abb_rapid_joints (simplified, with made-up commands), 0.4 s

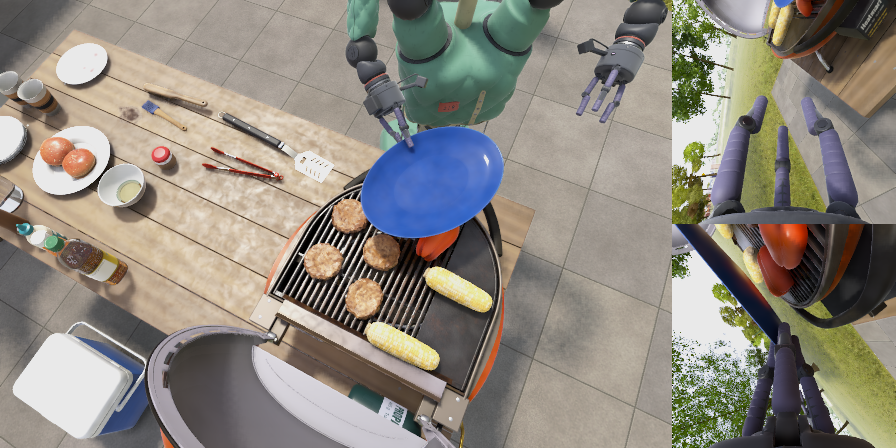R joints 27 -45 66 110 92 36 -54, 458 -222 319, 82 41 -41, -34 -24 -91, 12. L joints 29 -28 35 131 96 45 -9, 429 201 358, 80 -51 -33, -59 -56 -58, 46. Torso joints 182. Camera 1007 -348 1175, -38 -6 -92, 3 100 -7
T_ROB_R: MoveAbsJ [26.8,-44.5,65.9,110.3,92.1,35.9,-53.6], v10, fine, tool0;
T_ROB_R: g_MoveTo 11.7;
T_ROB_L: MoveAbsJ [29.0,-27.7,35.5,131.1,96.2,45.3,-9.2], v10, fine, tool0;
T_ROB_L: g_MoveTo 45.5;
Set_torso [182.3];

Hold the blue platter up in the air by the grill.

T_ROB_R: MoveAbsJ [11.0,-28.0,64.7,99.6,92.6,35.0,-54.6], v300, fine, tool0;
T_ROB_R: g_MoveTo 0.1;
T_ROB_L: MoveAbsJ [26.8,-28.3,46.9,129.7,119.9,48.9,-20.6], v150, fine, tool0;
